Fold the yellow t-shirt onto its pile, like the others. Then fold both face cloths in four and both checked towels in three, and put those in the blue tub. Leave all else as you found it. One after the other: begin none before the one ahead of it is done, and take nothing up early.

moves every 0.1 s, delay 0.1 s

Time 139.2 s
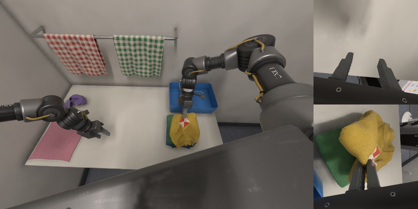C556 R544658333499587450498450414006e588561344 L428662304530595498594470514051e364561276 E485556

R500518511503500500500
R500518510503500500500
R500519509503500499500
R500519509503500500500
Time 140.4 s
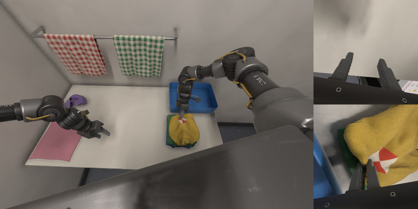C556 R544675342499591458497458409006e582571344 L428662304531595498594470514051e364561276 E485556

hold
R498500502
R496499503
hold
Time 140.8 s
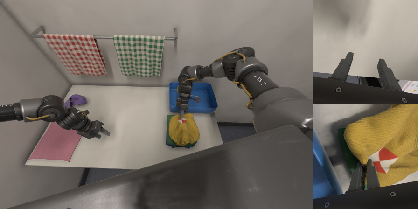C556 R543675342499591458497458409006e581571344 L428662304530595498594470514051e364561277 E485556

hold
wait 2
R499499502500500500522
R499498504
R500498504
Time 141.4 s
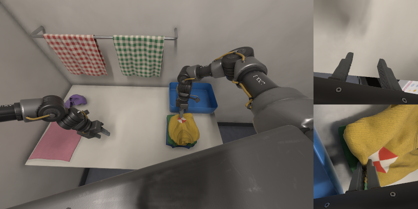C556 R543675343499591458497458409018e581570344 L428662304530595498594470514051e364561277 E485556

R500498503
R500498503
R500497504
R501497504
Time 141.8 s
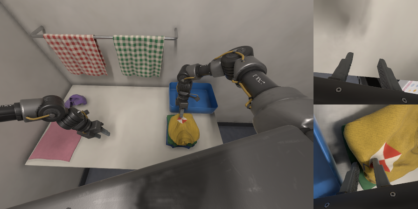C556 R543674345499591458497458409028e580570344 L428662304530595498594470514051e364561276 E485556

R500498504
R500499502
hold
hold
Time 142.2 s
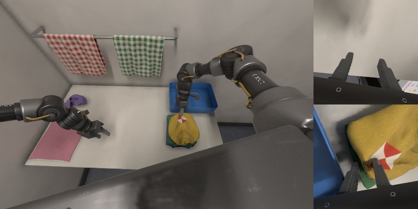C556 R543673346499591458497458409028e580569345 L428662304531595498594470514051e364561276 E485556

hold
R501495502
R501490505501500500500
R500484507
R501480506502500500500
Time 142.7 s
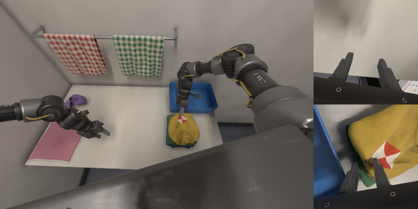C556 R543670347499591458497458409028e581566345 L428662304530595498594470514051e364561276 E485556

R503477503504500502500
R506475500504500504497
R510475498504500505500
R513476497505500506496
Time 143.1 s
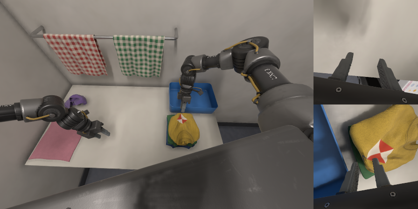C556 R545660349495593463499463407026e591559344 L428662304531595498594470514051e364561276 E485556

R517476495505501506500
R519476493504501505500e538482485
R521479490504500505500e537483484
R520482490504500504500
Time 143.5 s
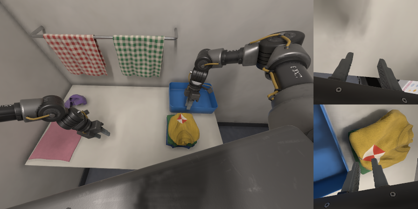C556 R552650346487595470501470405024e608552337 L428662304531595498594470514051e364561276 E485556

R517486491503500503500
R512490493502500502497
R506495495
hold
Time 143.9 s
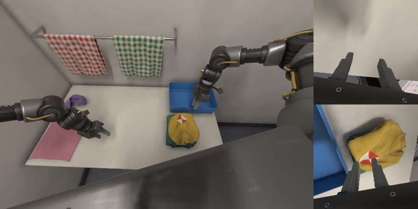C556 R559645343483595475502475403022e617549332 L428662304530595498594470514051e364561277 E485556

hold
hold
hold
hold
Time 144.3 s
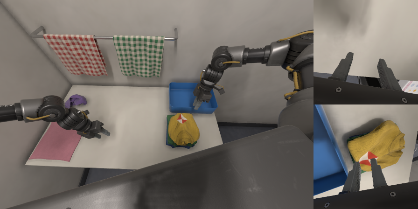C556 R559644342483595475502475403021e617549332 L428662304531595498594470514051e364561276 E485556

hold
R503500497500501500503 L503498499500497500500
R506500493500502500508 L507496498499494500503
R509500488500502500500 L513494496498491501500
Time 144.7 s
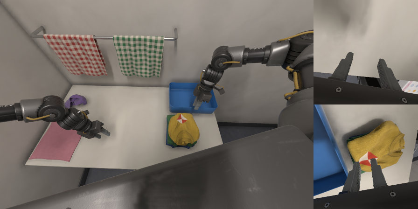C556 R560645341483595475501474403027e619550331 L429662304531595499594470517051e365561276 E485556

R511500484501503500505 L517492495497488501505
R513501481501504500500 L520492494496486501500
R514502480500504499506 L522492494496485502500
R513502480500504499500 L523493495496485502500
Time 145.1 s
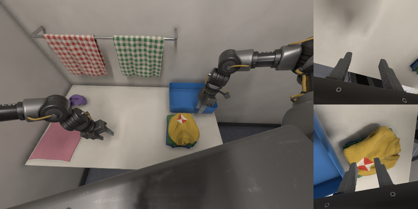C556 R565645335482596477496475403040e626550325 L436658302529596500589473536056e368561281 E485556

R512502480501504499506 L523494495496484502505e516498518
R511502480501504499500 L523496494496484501500
R510502480500504499506 L524496494496484501500
R509502481500504500500 L524496494496485502500
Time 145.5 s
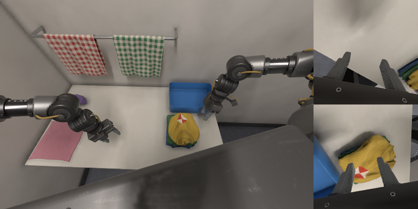C556 R570645326482596479490477403052e633551318 L446656299527596501579478558061e375561288 E485556

R509503481500504500506 L525497495496485502505
R508503481501504499500 L525498495495484502500
R506504481501505499506 L525499496496484501500
R505504482500505499500e507501491 L525499495496484501500
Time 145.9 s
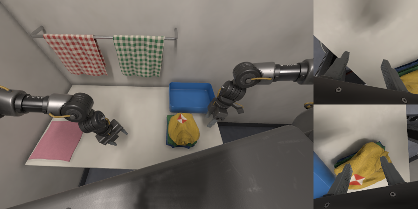C556 R574647318482596481483478404064e638553312 L457654297524597501563484576066e385562296 E485556

R504504482500504499505e506501492 L525499495496484502505
R502503482501504499500e506502492 L525499496496485502500
R501504483501504500500e504503493 L526500496496485501500
R501505483500504500500 L527501496495484500500
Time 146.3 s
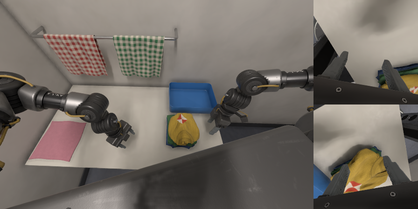C556 R575649310482597483476479405069e641554309 L468654296522598500544490589071e398564303 E485556

R500506483500504499500 L527501496495484498500
R498507483500504499500 L527502497495485496500e518506506
R498508483500504499503 L527504497495486495500e515509504
R498510484500504500500 L527506496495486495500e514516501
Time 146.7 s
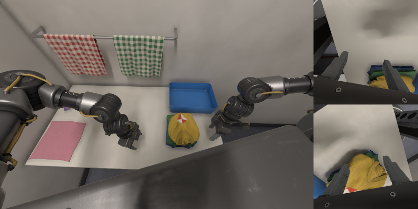C556 R575651303482597484471479407069e641556308 L480655294525597498522496597071e407567306 E485556

R497512484500504500500 L528508496495485495500
R496514484500503499500 L529510497495485495500
R495515484500504499500 L529511497495485495500
R495515485500504500500 L529512497495485495500
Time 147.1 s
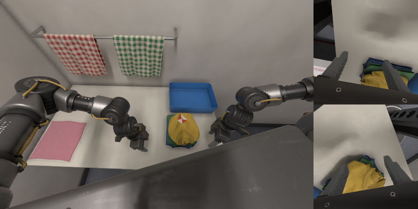C556 R574657296482597485465480409072e640561309 L492659293533595497500503600071e413576306 E485556

R494516486500504500500 L529512497495486495500
R494515487500503499500 L527512497496487496500
R494514488500503500500e495516501 L525512498496488496500
R494511491500503500500e499514499 L519509499497491497500
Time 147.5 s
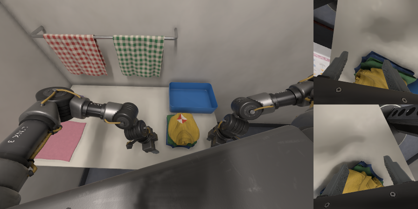C556 R571664290482597486460480411072e638567311 L505664292539592498479511597071e419586304 E485556

R496507493 L513506499498493498500
R497503497 L507503499
R499501499
hold
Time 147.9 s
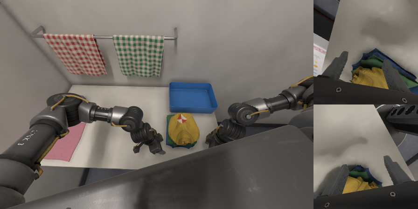C556 R570667287482597486458480411072e637570311 L510667291541591499471514595071e421589303 E485556

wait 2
R499500501 B500500499
B500500498
R499500501 L499500500 B500500496
R499500501 L498500500500499500500 B500500494
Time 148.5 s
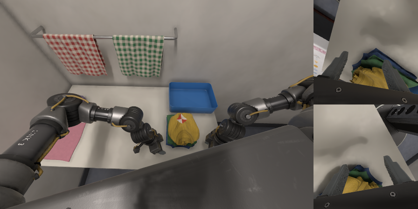C556 R570667287482597486458480411072e637570311 L510667291542591499471514595071e422589303 E485556

R498500502 L498500500 B500500492
R497499502501499500500 L497500500500499500500 B500500491
R497499503500498500500 L496499500500498500500 B500500490
R496500504500498500500 L496499500 B500500488
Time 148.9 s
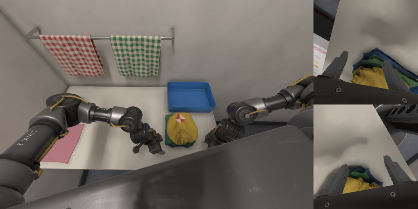C556 R569667288482597487459480411072e636570312 L508667292541591500470514594071e420589303 E485556

R495500504500498500500 L495500500500498499500e495497500 B500500487
R494500504500498500500 L494500500500498500500e494498500 B500500485
R493500505500497500500 L493500500500497500500e493500498 B500500484
R493500506500497500500 L493500500500497500500 B500500483
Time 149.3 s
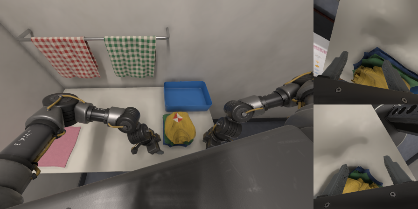C556 R566667290482597486462480410072e633570315 L506666292542591501467514593071e418588303 E485556

R492500507500497500500 L492500499500497500500 B500500482
R491500507500496500500 L491500499500497500500 B500500480
R491500507500496500500 L490500500500496500500 B500500480
R490500507500496500500 L490500500500496500500 B500500479
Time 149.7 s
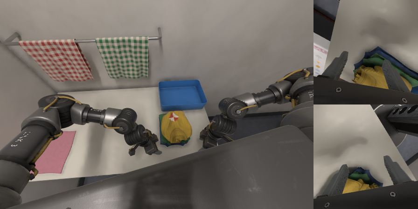C556 R563667293483597485467480408072e629571319 L503667292542591503462514592071e414589302 E485556

R489500508500496500500 L490500499500496500500 B500500478
R488500508500496500500 L489500499500496500500 B500500477
R488499508500496500500 L489500498500496500500 B500500477
R488500508500496500500 L489500498500496500500 B500500476
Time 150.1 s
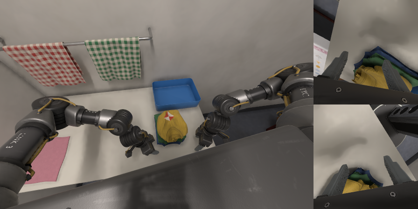C556 R558667297484597484473480406072e623572324 L498667291542591506457514589071e409589300 E485556

R487500508500495500500 L489500499500495500500 B500500476
R487500508500495500500 L488500498500495500500 B500500476
R487500508500495500500 L488500498500495500500 B500500476
R486500507500495500500 L488500498500495500500 B500500476
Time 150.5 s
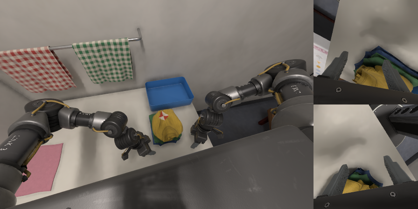C556 R553667300485597483479480404072e616572329 L493667290541591509450514586071e404590298 E485556

R485499507500495500500 L488500497500495500500 B500500475
R486499507500495500500 L488500497500495500500 B500500476
R486500507500495500500 L488500497500495500500 B500500476
R486500507501496500500 L488500496500496500500 B500500477
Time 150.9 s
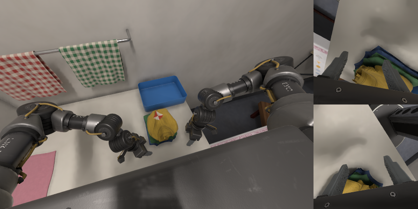C556 R546667303486597482487480403072e608572334 L488667289540591512444514582071e399591295 E485556

R486500506500496500500e480498511 L488501496500496500500e490498495 B500500477
R486500506500495500500 L488500496500495500500e490498496 B500500478
R486500506500495500500 L489500497500495500500e490500494 B500500478
R486500505500496500500 L490500496500496500500 B500500479
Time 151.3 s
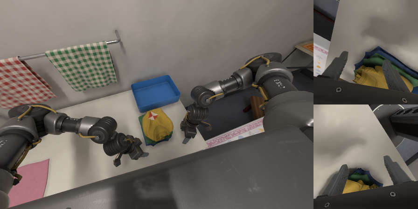C556 R540667306488597481493480402072e600571338 L483666288539591515438514577071e395590293 E485556

R487500504500496500500 L490500496500496500500 B500500480
R487500504500495500500 L490500496500496500500 B500500482
R487499504500496500500 L490500496500496500500 B500500483
R488499504500496500500 L490500497500496500500 B500500484
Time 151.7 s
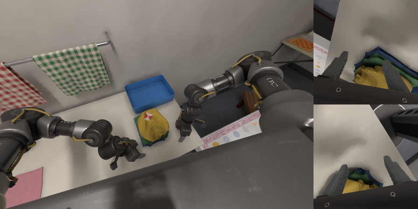C556 R534667308489597480500480402072e593571340 L478667286538591517434514574071e390591289 E485556

R489500504500497500500 L492500497500496500500 B500500485
R489500503500497500500 L493500496500497500500 B500500486
R491500502501497500500 L494500496500497500500 B500500487
R492500502501497500500 L494500497500497500500 B500500489
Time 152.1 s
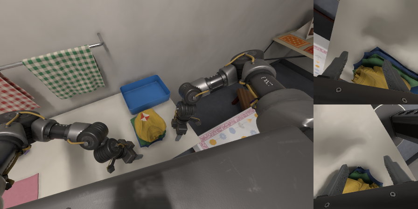C556 R530667309490597480505480402072e588572342 L475667284538591519430514570071e387592286 E485556

R492500502500497500500 L494500497500497500500 B500500490
R492500502 L494500497500498500500 B500500492
R494500502500498500500 L495500498500498500500 B500500494
R495500501500498500500 L496500498 B500500496
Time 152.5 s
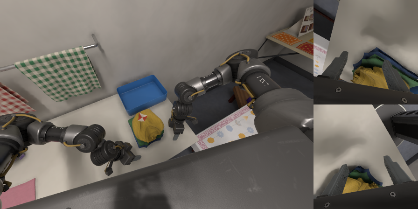C556 R526667310491597480508480402072e584572343 L472667283537591520427514567071e384592284 E485556

R496499500 L497500498500499500500 B500500497
R496499500500499500500 L498500499500499500500
R497500500 L499499499500499500500
L499499499
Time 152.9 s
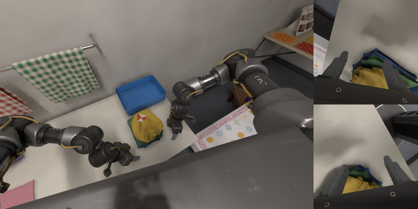C556 R524667311491597479511480403072e582572344 L471667283536591521426514566071e383592283 E485556

R499500501 L499500500
hold
hold
hold
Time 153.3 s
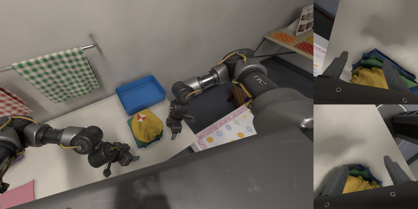C556 R524667311491597479510480403072e581572344 L471667283536591521426514566071e383592282 E485556

E511500
E533500
E555500
E559500
E543500
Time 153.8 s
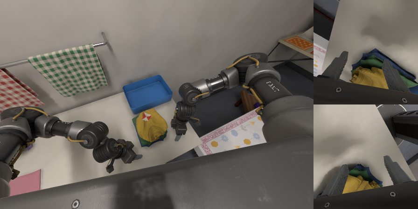C556 R536667307488597481496480402072e597572331 L479667287539591516436514576071e392592300 E494556

hold
hold
hold
hold
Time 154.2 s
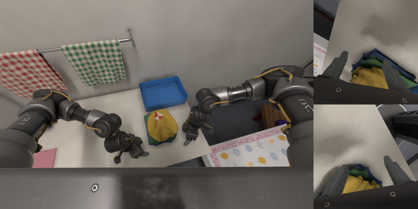C556 R544667303486597482485480403072e608572320 L485667289541591511445514582071e400592312 E500556

hold
hold
R500499501501497500500 L500499501501502501500
R499497502502494501497 L500497502502505501500
R499495504502491501500 L500495503502508502500
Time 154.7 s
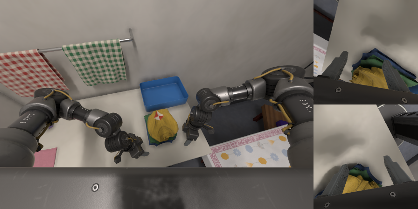C556 R544666303487598483489482402072e608571320 L485666289540591511448513585071e401591313 E500556

R499495505503489502500 L500495504503510503497
R499494506504487502500 L501494505504512503500
R499494506504485502496 L501494505504514504497
R498494506504484502500 L501494505504514504500
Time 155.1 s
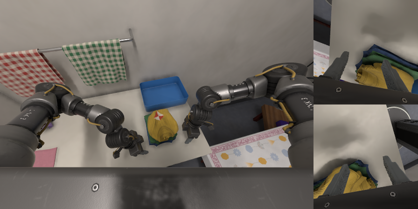C556 R543664306487598486509487401065e607569321 L486664291538592509464506593065e405586317 E500556

R499494506504484502500 L500495506504514504500
R499495507504485502500 L501495506504514504500
R498495507505485502496 L502495506504514504496
R498495506505485502500 L502495507504514504500
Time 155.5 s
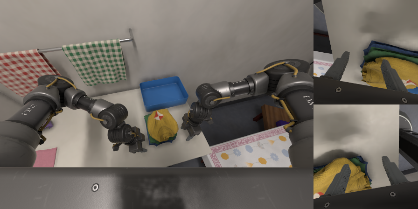C556 R543661309487598489532494406061e607566321 L486661294534594507484498599061e410581321 E500556

R499496505504485502500e499493502 L502496506504514504500
R499497506504484502500e500492502 L501497506505514504500
R498497506504484502496 L502497505504514503496
R498497506505485502500 L502497506504514503500
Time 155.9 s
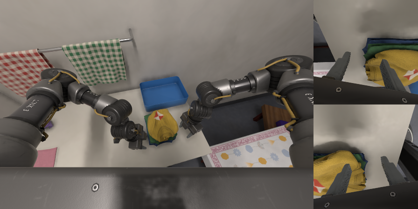C556 R542660311486599492554501416057e606564322 L487660297530595506505492600057e414577323 E500556

R499498506505485503500 L502498506504514504500e513489507
R499499505504485503500 L503498506504514504500
R499499505504485502497 L503499506504514504497
R498499505504484501500 L503499505504514503500
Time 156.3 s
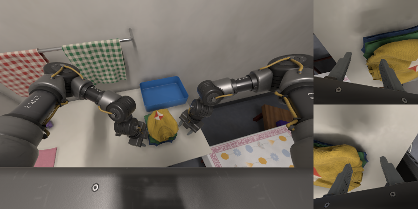C556 R541659313484599495571508430054e607563322 L488659299526596506527487595054e419573326 E500556

R498500505503484500500 L501500506504515503500
R497500505503484500500 L502500506503515503500
R497500505503484500497 L503501506503516503497
R497501505502484499500 L504501506502516503500
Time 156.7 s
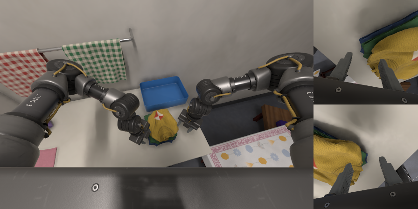C556 R540659316485599496586511450051e605562323 L489659302523597505549484586051e422571327 E500556

R497502504502485499500 L504501506502516503500
R495502504502485499500e490496505 L504501506503516503500
R495502504503484499497e489496505 L504502506503516503497
R495502504503484499500e490496505 L504503506502515503500
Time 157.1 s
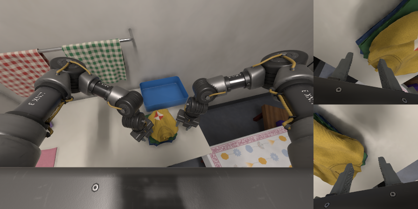C556 R539660318487599496596511473048e600561325 L491660305519598504569484571048e426570328 E500556

R495503503502484500500 L504503506502515503500
R495503503502484499500 L505503506503516503500
R494503503503484499497 L505503506503516503497e512495502
R494504503503484499500 L505504506502516503500e512495502
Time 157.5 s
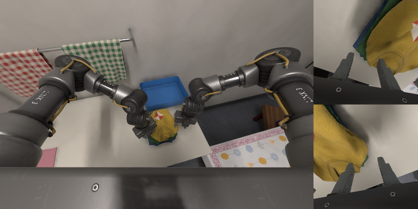C556 R536661319489599496599510497045e596560326 L493661307516599503584485552045e431568328 E500556

R494505502502485499500 L505504506502515502500e511496501
R494504502502486499500 L505504505502514502500
R494504502502487500500 L505504505503513502500
R496504502502490500500 L504504504502510502500
